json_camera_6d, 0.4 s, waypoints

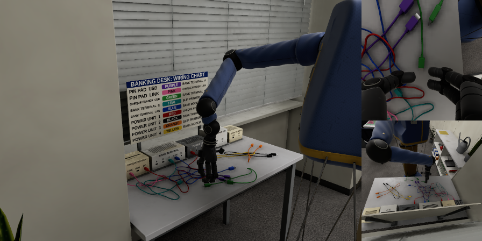R 116 283 1379, -10 95 30, 34 32 -88, 25, tips 0 -25 159, 15 23 160, -15 23 160. Camera 721, -2 -96 -29
{"arm": {"position": [0.116, 0.283, 1.379], "rotation": [0.935, -0.020, 0.354, 0.342, 0.318, -0.884], "gripper": 0.025, "thumb": [0.000, -0.025, 0.159], "index": [0.015, 0.023, 0.160], "middle": [-0.015, 0.023, 0.160]}}

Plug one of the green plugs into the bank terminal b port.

{"arm": {"position": [0.140, 0.313, 1.403], "rotation": [0.929, -0.064, 0.365, 0.366, 0.312, -0.877], "gripper": 0.025, "thumb": [0.000, -0.024, 0.159], "index": [0.015, 0.023, 0.160], "middle": [-0.015, 0.023, 0.160]}}
